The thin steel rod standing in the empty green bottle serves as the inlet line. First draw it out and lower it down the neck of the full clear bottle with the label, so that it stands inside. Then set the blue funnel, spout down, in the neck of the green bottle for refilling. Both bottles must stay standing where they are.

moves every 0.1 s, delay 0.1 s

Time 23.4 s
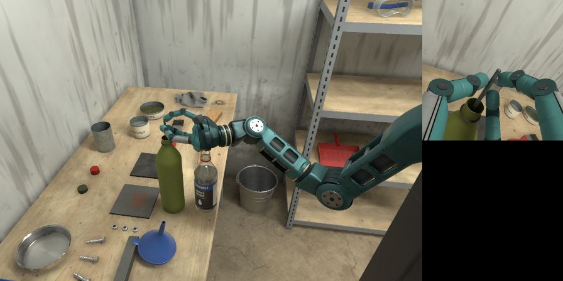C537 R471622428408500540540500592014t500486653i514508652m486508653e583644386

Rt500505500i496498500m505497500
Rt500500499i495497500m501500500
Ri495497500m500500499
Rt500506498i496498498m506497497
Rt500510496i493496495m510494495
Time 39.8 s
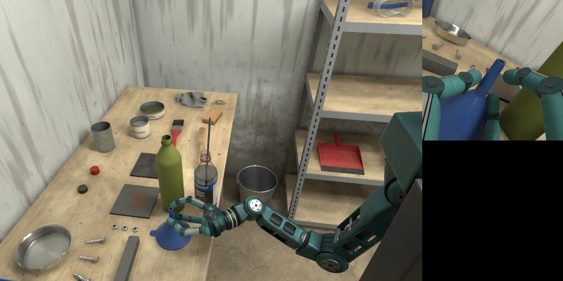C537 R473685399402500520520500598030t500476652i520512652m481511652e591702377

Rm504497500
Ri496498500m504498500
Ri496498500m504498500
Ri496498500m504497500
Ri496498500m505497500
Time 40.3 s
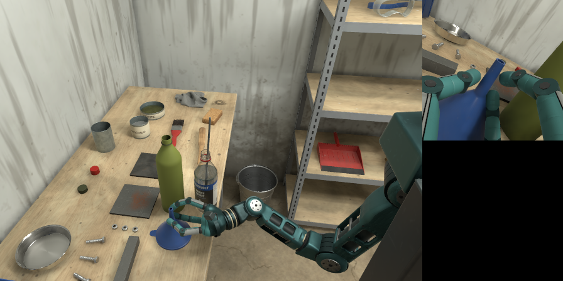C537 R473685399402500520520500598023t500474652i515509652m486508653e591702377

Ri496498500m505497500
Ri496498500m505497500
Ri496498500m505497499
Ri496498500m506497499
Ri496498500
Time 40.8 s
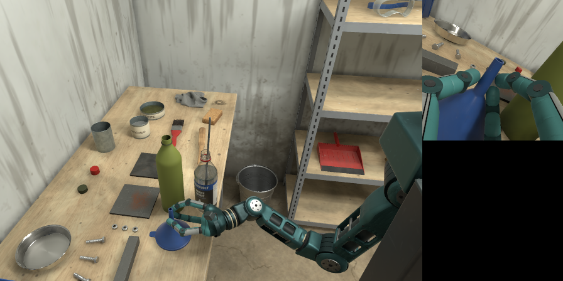C537 R473685399402500520520500598015t500473653i510506652m491505653e591702377

Ri496497500
Ri495497500
Rt500505499i495497497m507496496
Rt500509497i491495493m512493492
Rt500512495i487493490m516491489
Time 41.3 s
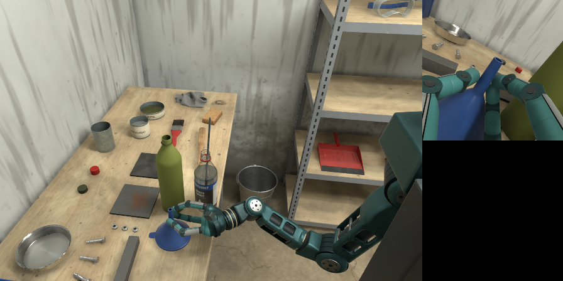C537 R473685399402500520520500598012t500473653i507504653m493504653e591702377

hold
Rt500512496
hold
hold
hold
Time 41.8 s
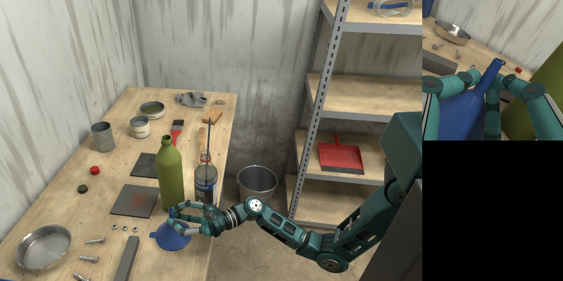C537 R473685399402500520520500598009t500475652i506503652m494503652e591702377

hold
R500501500
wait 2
R500499499i487493492
R500496499
R500491499
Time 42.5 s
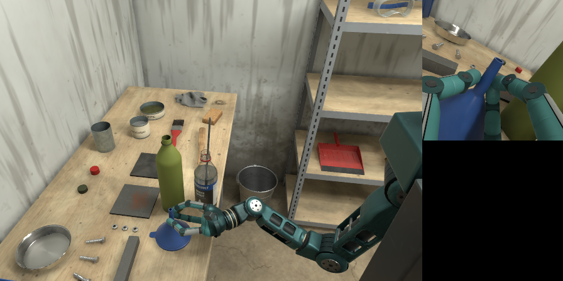C537 R473685399402500520520500598009t500474653i506503652m494503652e591702377

R500487499
R500484499
R500484500
R500489500
hold
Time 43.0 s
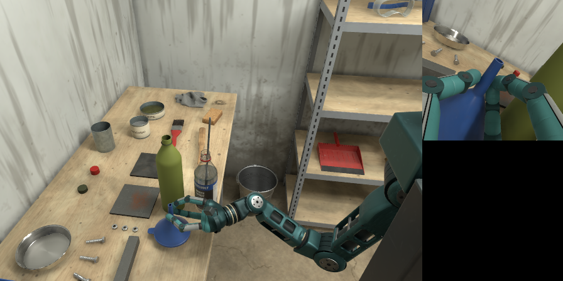C537 R473678399402500520520500598009t500474653i506503652m494503652e589701378

hold
hold
R499498497502500499500
R498495493506500499500
R496490487511500498500
R495486482516501497500
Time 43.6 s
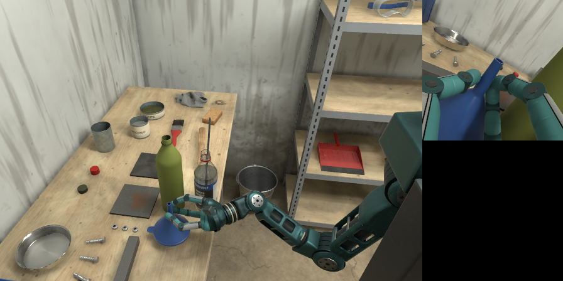C537 R473676397402500520520494598009t500475653i506503652m494503652e588701377

R494480478522502496500
R494476477527502496500
R494473479530503495500
R494473483531505495500
R495473487532506495500
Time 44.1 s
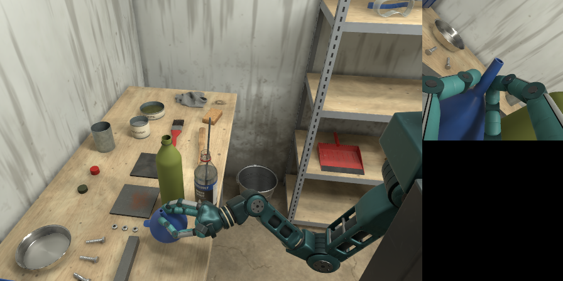C537 R470665386403497524522451584009t500475653i506503652m494503652e579698374

R496474491532506494500
R496475494531507493500
R496477496530507492500
R497478497530508490500
R497478499530508489500
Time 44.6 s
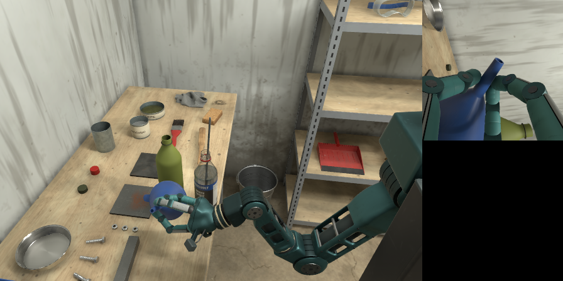C537 R467652382405493532521411542009t500475653i506503652m494503652e565691369

R497478500529509488500
R498478500528510487500
R499477501528511486500
R498476503528511486500
R498476507527512486500
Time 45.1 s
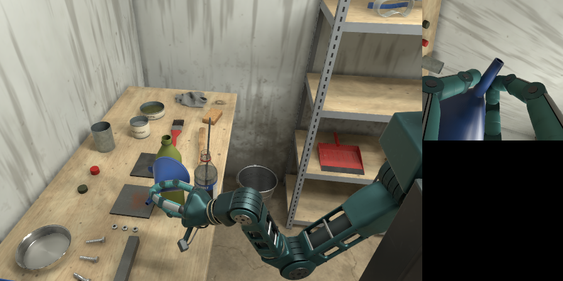C537 R466640383410494543501401489009t500475653i506503652m494503652e552681359

R498476510527513486500
R499476513527513486500
R499476517528512487500
R499478521527512486500
R498480525527512485500
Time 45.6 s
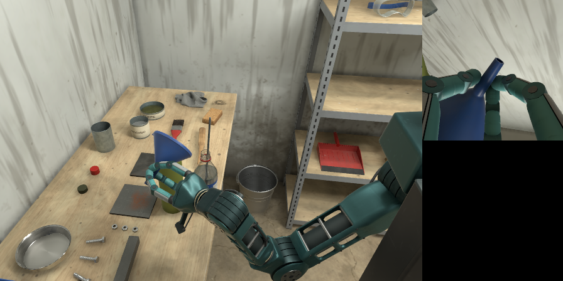C537 R465628389419490558471421446009t500475653i506503652m494503652e545672354

R499482528526512484500
R500484531525512483500
R501486534523512481500
R501489536521512480500
R502494536520512479500
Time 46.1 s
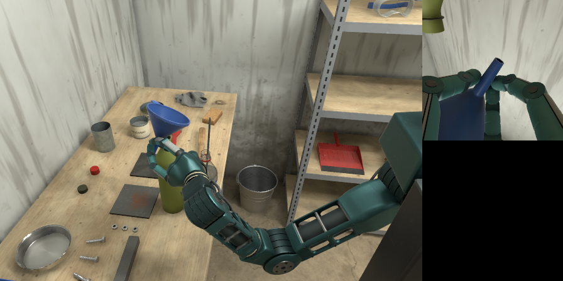C537 R465620403428486568442459430009t500475653i506503652m494503652e542668358

R503498535518512480500
R504501530514510482500
R504502524511508486500
R503502516508506490500
R502502510505504494500
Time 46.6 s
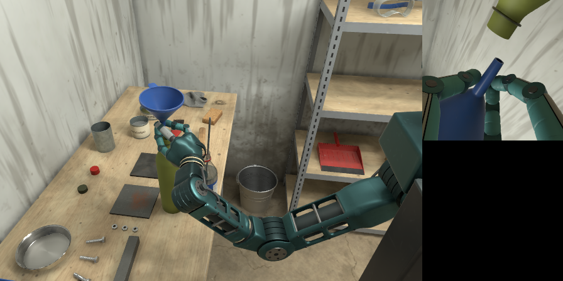C537 R467619421438488577422505438009t500475653i506503652m494503652e541668367

R501501505502502497500
hold
hold
hold
R500501500
R500503500501500500500
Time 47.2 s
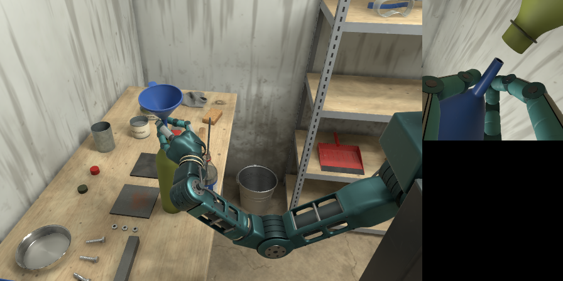C537 R467620423439488579421510440009t500475653i506503652m494503652e541668367

R499507501
R499510501501500500500
R499511501
R500511500
R500510500
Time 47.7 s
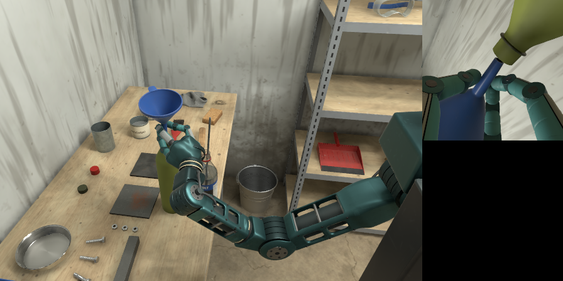C537 R467624424439487578421511440009t500475653i506503652m494503652e543670368

R499510499
R498508499
R498505499t500509497i490494494m512493493
R499503500t500503499i497498498m504498498
R500503501t500499500i501500500m499500500
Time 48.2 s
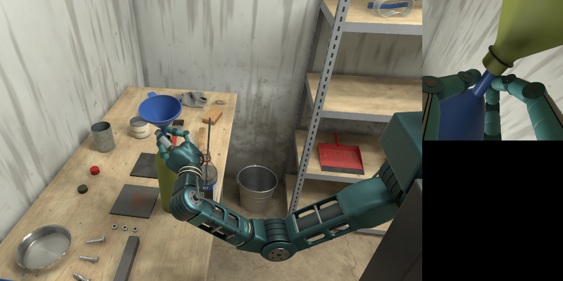C537 R466628423439487578421511440010t500474653i506504652m494504653e544671367

R501504501t500499500i501501500m499501500
R501503500t500498500i501501500m499501500
R500503499498500498500t500498500i502501500m498501500
R500503498496500496500t500495500i506503500m494503500
R500503498496500494500t500490499i516509500m485509499
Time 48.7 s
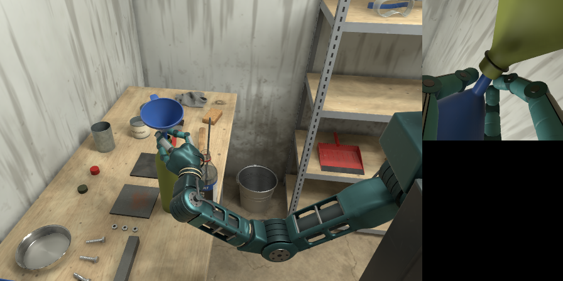C537 R466630423439491579421511440017t500470653i509505652m491505653e544672367

R500502499497500494500t500486499i521512500m479512499
R500501501497500494500t500483500i522513501m477513500
R499500501497501494500t500487500i516510500m483510500
R499499502499501495500
R498500501t500496500i506503500m494503500
